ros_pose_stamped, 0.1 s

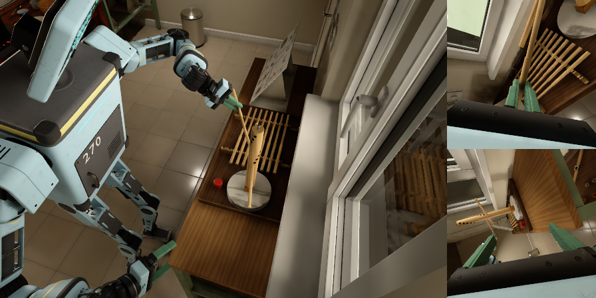R 404 -249 958, 42 83 -37, -17 -33 -93, 110. L 470 336 1064, 74 19 -64, -59 -27 -76, 12. Base. Camera 642 -460 1815, -17 60 -78, 96 27 -1
right_pose: {position: {x: 0.4040, y: -0.2488, z: 0.9582}, orientation: {x: -0.805, y: 0.193, z: -0.133, w: 0.544}}
right_gripper: {position: 0.1100}
left_pose: {position: {x: 0.4703, y: 0.3364, z: 1.0637}, orientation: {x: -0.745, y: 0.515, z: -0.280, w: 0.319}}
left_gripper: {position: 0.0116}
base: {forward: 0.0000, left: 0.0000, turn_left: 0.000}

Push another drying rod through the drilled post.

right_pose: {position: {x: 0.4042, y: -0.2489, z: 0.9581}, orientation: {x: -0.805, y: 0.193, z: -0.133, w: 0.544}}
left_pose: {position: {x: 0.4829, y: 0.3095, z: 1.0626}, orientation: {x: -0.745, y: 0.515, z: -0.280, w: 0.318}}
left_gripper: {position: 0.0000}
base: {forward: 0.0001, left: 0.0001, turn_left: 0.000}
